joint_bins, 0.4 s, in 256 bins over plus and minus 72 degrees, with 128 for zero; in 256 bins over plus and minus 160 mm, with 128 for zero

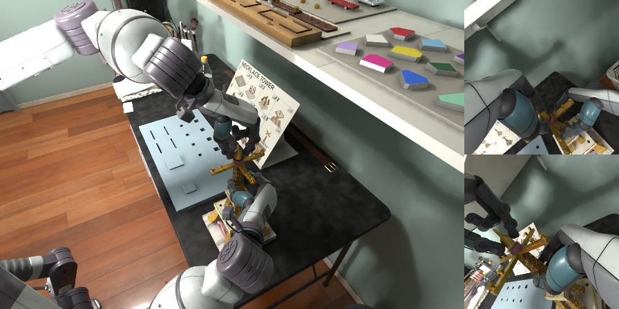R joints 43 27 27 112 82 -77 39, 679 -357 980, 17 94 -31, 98 -18 -1, 16, tips 22 38 153, 30 74 154, 6 76 154. L joints 135 -2 -87 88 68 -79 70, 681 -349 1086, 1 -1 -100, -92 38 -1, 8, tips 22 -38 153, 24 -77 154, 9 -56 87. Torso joints 362. Base. Camera 372 -719 1540, 44 57 -70, 78 -63 -2

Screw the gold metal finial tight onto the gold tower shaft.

128 128 128 128 128 128 128 4 128 128 128 128 128 128 128 128 128 128 128 128 128 128 128 128 0 127 121 126 130 136 126 128 128 128 128 128 128 128
